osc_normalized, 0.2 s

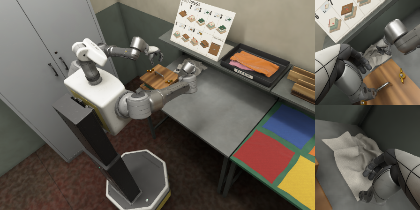R 812 -22 805, 5 2 -100, 93 37 6, 35, tips 14 25 134, 26 77 135, 7 77 135, -11 43 71. L 580 103 1066, 0 0 -100, -98 18 0, 45, tips 14 -20 134, 26 -81 136, 7 -82 135, -11 -43 71. Base. Camera -279 -787 2050, 43 49 -76, 63 -76 -14

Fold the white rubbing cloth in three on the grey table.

[0.001, 0.003, -0.039, -0.017, 0.041, 0.001, 0.32, 0.000, 0.000, 0.000, 0.000, 0.000, 0.000, 0.000, 0.000, 0.000, 0.000, 0.000, 0.000, 0.000, 0.002, 0.000, 0.000, 0.000, 0.000, 0.13, 0.000, 0.000, 0.000, 0.000, 0.000, 0.000, 0.000, 0.000, 0.000, 0.000, 0.000, 0.000, 0.000, 0.000, 0.000]
